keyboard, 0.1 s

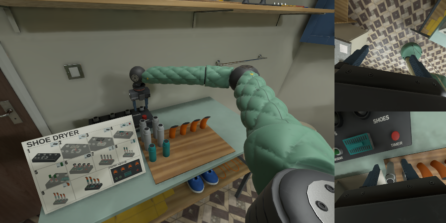R -158 456 750, -3 100 7, 90 0 44, 59. L -834 121 -110, 0 100 0, 81 0 58, 110. Base. Head -35 33. Camera 660, 0 54 84, 100 -1 0

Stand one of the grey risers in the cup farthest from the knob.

R> d3 r2 s20 i1
